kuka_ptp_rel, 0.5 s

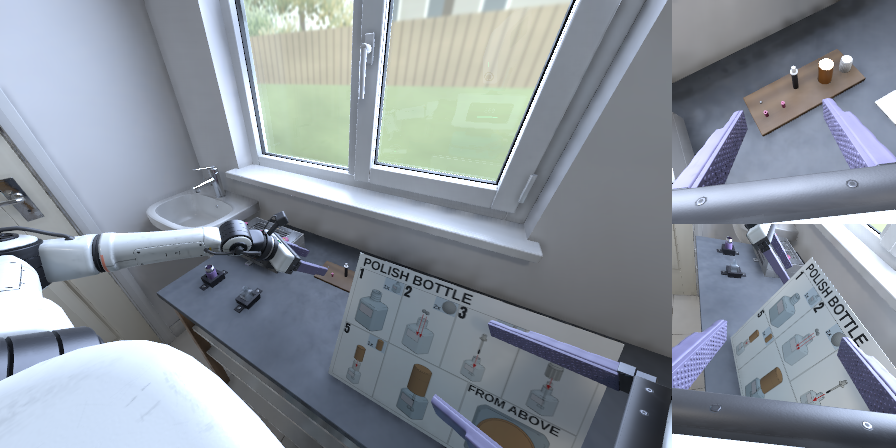R joints 17 22 -15 141 -114 82 -24, 363 -1 275, 29 85 -44, 96 -24 16, 128. L joints -40 79 22 115 -117 31 14, 494 417 128, 71 -17 -69, -25 -97 -2, 88. Torso joints 362. Base. Camera 140 55 591, 66 51 -55, 61 -79 0

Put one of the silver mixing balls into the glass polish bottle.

R: PTP_REL {A1 0.10, A2 -0.04, A3 0.01, A4 0.11, A5 -0.01, A6 0.11, A7 0.15}
L: PTP_REL {A1 30.99, A2 -0.53, A3 -32.31, A4 -2.45, A5 -19.96, A6 2.29, A7 23.05}
L: GRIP(19.5)
